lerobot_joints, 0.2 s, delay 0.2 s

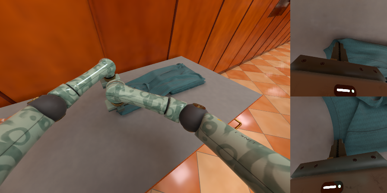R joints 81 -10 -75 70 75 -99 76, 563 150 777, 33 19 -93, 49 -87 -1, 4. L joints 86 18 -63 52 82 -104 91, 723 223 777, 23 13 -96, 50 -87 0, 3. Torso joints 185. Base. Head 0 45. Camera 218 0 1219, 71 0 -71, 0 -100 0
{"right_j1.pos": 81.3, "right_j2.pos": -9.9, "right_j3.pos": -75.3, "right_j4.pos": 70.5, "right_j5.pos": 75.4, "right_j6.pos": -99.1, "right_j7.pos": 76.1, "right_grip.pos": 3, "left_j1.pos": 86.1, "left_j2.pos": 17.7, "left_j3.pos": -62.5, "left_j4.pos": 52.1, "left_j5.pos": 81.7, "left_j6.pos": -103.9, "left_j7.pos": 91.1, "left_grip.pos": 3, "t1.pos": 185.1, "forward.pos": 0.0, "left.pos": 0.0, "turn_left.pos": 0.0, "pan.pos": 0.1, "tilt.pos": 45.1}

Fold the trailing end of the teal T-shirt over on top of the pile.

{"right_j1.pos": 81.1, "right_j2.pos": -9.1, "right_j3.pos": -75.2, "right_j4.pos": 70.9, "right_j5.pos": 75.1, "right_j6.pos": -98.7, "right_j7.pos": 75.4, "right_grip.pos": 0, "left_j1.pos": 86.2, "left_j2.pos": 16.8, "left_j3.pos": -62.7, "left_j4.pos": 50.8, "left_j5.pos": 81.0, "left_j6.pos": -103.0, "left_j7.pos": 90.5, "left_grip.pos": 0, "t1.pos": 184.7, "forward.pos": 0.0, "left.pos": -0.1, "turn_left.pos": 0.0, "pan.pos": 0.1, "tilt.pos": 45.1}
